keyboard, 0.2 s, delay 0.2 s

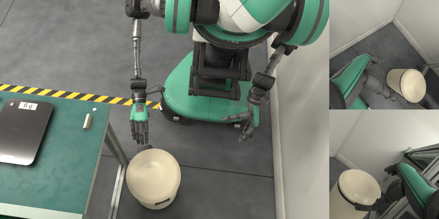R -88 1056 393, 5 79 -61, 5 -61 -79, 96, tips 15 -12 123, 21 106 124, 4 106 125, -13 107 122, -28 104 102. L 266 949 370, -76 58 -28, -62 -55 55, 96, tips 15 12 123, 21 -106 124, 4 -106 125, -13 -107 122, -28 -104 102. Camera 1544, 0 90 44, 100 0 0

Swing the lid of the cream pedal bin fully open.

R> r1 w1
